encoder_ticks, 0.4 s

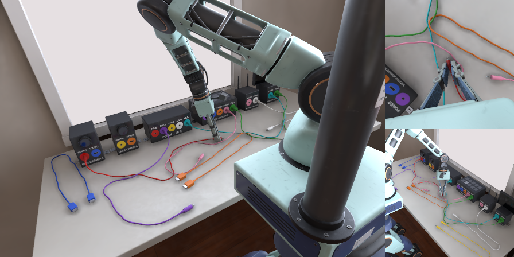R joints -41 60 -49 105 42 46 93, 472 -24 803, -14 -22 -97, -86 52 0, 10. Torso joints 366. Base. Camera -208 390 1303, 79 -36 -50, -46 -88 -10
1583,2733,1494,3242,2531,2575,3111,10,366,0,0,2048

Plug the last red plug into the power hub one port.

1544,2671,1454,3264,2480,2606,3099,0,366,0,0,2048
